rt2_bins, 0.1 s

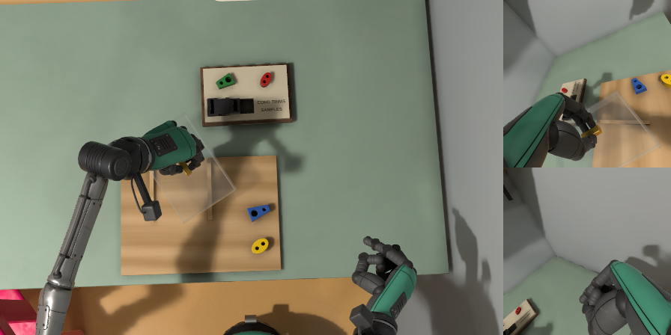R 391 286 201, 9 80 -59, 99 -12 0, 0, tips 21 44 80, 17 48 124, 6 44 74, -10 40 66, -22 39 60. L 209 581 91, 0 -7 -100, -100 -2 1, 7, tips 15 -36 124, 24 -58 125, 7 -58 125, -10 -43 56, -22 -42 51. Base. Camera 177 302 1352, 10 16 -98, 85 -53 0

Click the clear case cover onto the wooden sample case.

0 128 128 128 128 128 128 255 128 128 128 128 128 128 128 128 128 128 128 128 128 128 128 136 133 128 128 127 142 255 128 128 128 128 128 128 128 128 128 128 128 128 128 128 128 128 128 128
